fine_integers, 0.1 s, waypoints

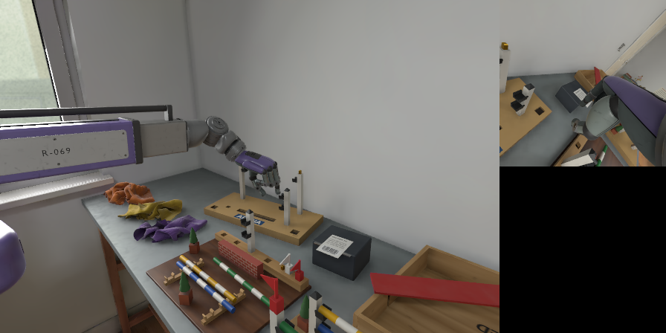R 679 -270 192, 13 -17 -98, 24 -95 20, 12, tips 15 26 122, 15 70 123, 6 36 87, -8 31 78, -18 32 70. Base. Camera 26 -688 512, 76 57 -30, 59 -81 -4
67853,-26973,19164,29237,3784,1557,1231,1470,2558,12206,1503,6953,12298,622,3626,8688,-837,3101,7804,-1815,3207,7027,0,0,0

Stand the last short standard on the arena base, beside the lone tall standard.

64474,-25716,19164,29431,316,1449,1132,1487,2620,12144,1495,6945,12297,621,3634,8705,-848,3068,7680,-1787,3220,7077,13,64,0
